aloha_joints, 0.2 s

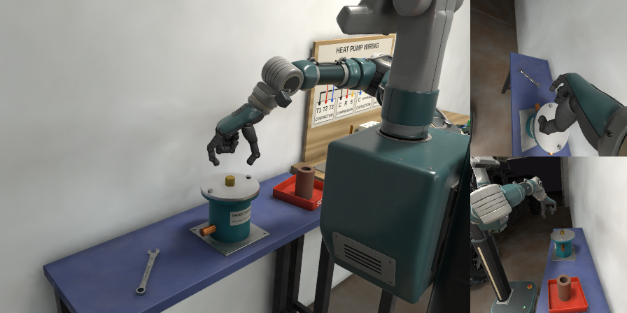R joints 108 47 -90 126 89 -60 31, 424 1 1040, -1 1 -100, 61 80 0, 41, tips 15 8 117, 15 86 118, 7 44 74, -10 40 66, -21 39 60. Torso joints 636. Camera -198 606 1407, 66 -65 -38, -69 -72 2
[1.884, 0.820, -1.577, 2.201, 1.561, -1.049, 0.546, 0.43, 0.015, 0.008, 0.117, 0.015, 0.086, 0.118, 0.007, 0.044, 0.074, -0.010, 0.040, 0.066, -0.021, 0.039, 0.060, 0.636]

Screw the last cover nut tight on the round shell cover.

done
